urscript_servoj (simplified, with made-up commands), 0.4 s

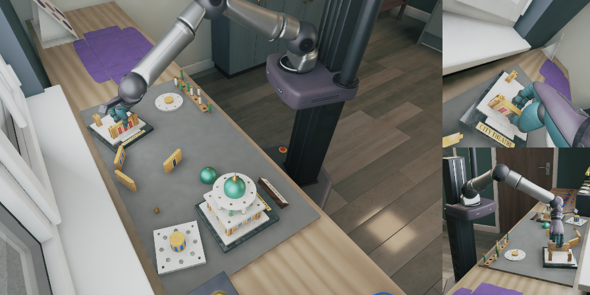R joints 6 66 34 61 -78 66 102, 732 21 72, 0 -3 -100, 57 -82 3, 7, tips 15 34 124, 24 56 125, 5 55 125, -10 43 56, -22 42 51. Torso joints 657. Base. Camera 603 901 798, -18 -66 -73, -96 27 -1
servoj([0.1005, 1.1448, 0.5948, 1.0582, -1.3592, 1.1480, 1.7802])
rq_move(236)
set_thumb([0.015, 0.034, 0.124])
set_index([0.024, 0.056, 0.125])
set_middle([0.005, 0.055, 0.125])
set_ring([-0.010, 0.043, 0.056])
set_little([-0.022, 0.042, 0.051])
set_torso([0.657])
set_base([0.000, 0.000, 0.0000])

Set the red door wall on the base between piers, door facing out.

servoj([0.1022, 1.1423, 0.5949, 1.0630, -1.3608, 1.1430, 1.7749])
rq_move(223)
set_thumb([0.015, 0.031, 0.124])
set_index([0.024, 0.060, 0.126])
set_middle([0.005, 0.059, 0.126])
set_ring([-0.010, 0.044, 0.055])
set_little([-0.021, 0.042, 0.051])
